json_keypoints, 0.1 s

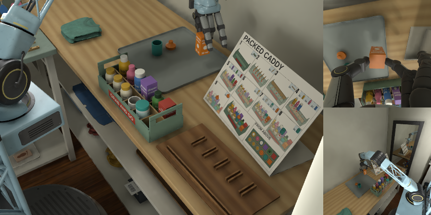R 834 -123 978, 1 -3 -100, -38 -93 3, 38, tips 0 -31 175, 30 112 167, 0 29 177, -30 112 167. Base. Camera -223 -967 1778, 52 53 -67, 72 -70 0
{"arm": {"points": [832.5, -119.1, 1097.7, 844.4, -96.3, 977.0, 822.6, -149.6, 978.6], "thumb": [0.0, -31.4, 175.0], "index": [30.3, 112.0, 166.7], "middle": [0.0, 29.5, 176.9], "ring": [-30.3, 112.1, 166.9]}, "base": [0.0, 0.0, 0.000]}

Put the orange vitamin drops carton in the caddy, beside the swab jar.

{"arm": {"points": [831.2, -119.6, 1164.0, 839.8, -103.2, 1043.5, 823.2, -143.0, 1044.6], "thumb": [0.0, -7.9, 166.5], "index": [30.3, 103.9, 171.7], "middle": [0.0, -5.2, 163.1], "ring": [-30.3, 104.0, 171.8]}, "base": [0.2, 0.0, 0.000]}
